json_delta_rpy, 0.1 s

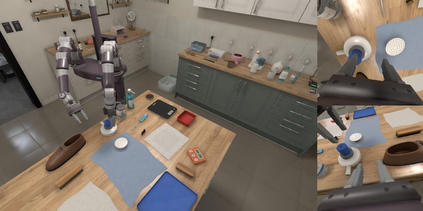R 547 170 116, 33 74 -58, 92 -40 1, 42. L 509 371 133, 14 -3 -99, 70 71 7, 70. Base. Camera 1187 881 960, -74 -19 -65, -28 96 3

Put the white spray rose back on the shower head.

{"right": {"position": {"x": 15.9, "y": -10.9, "z": 8.5}, "rotation": {"roll": -1.0, "pitch": 0.4, "yaw": 0.0}}, "left": {"position": {"x": 2.4, "y": 8.1, "z": 0.7}, "rotation": {"roll": -2.5, "pitch": -0.8, "yaw": 11.6}}}
